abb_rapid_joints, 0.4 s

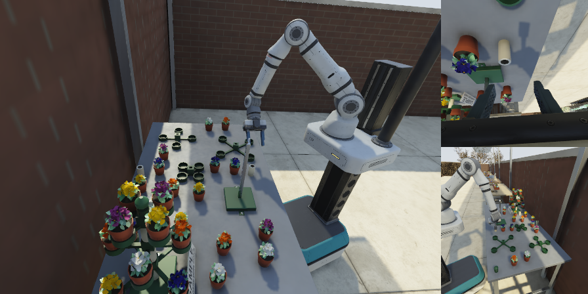R joints 41 44 120 53 53 19, 437 -140 891, 19 68 -71, -96 29 1, 60. Torso joints 561. Base. Camera 1048 650 1506, -38 -74 -55, -91 42 7
MoveAbsJ [41.0,43.7,120.2,52.9,53.0,19.2], vmax, fine, tool0;
g_MoveTo 59.9;
Set_torso [561.5];
Set_base [0.0,0.0,0.0];

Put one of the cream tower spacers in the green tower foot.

MoveAbsJ [38.5,51.9,122.7,75.4,50.7,7.4], vmax, fine, tool0;
